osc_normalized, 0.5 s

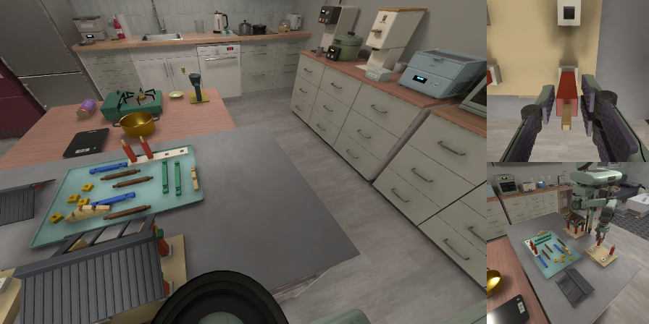R 402 505 906, -1 1 -100, 0 -100 -1, 31. Base. Camera 234 -24 1331, 68 -21 -70, -30 -95 0

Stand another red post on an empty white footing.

[0.092, -0.120, 0.497, -0.006, 0.000, 0.000, 0.48, 0.000, 0.000, 0.000]
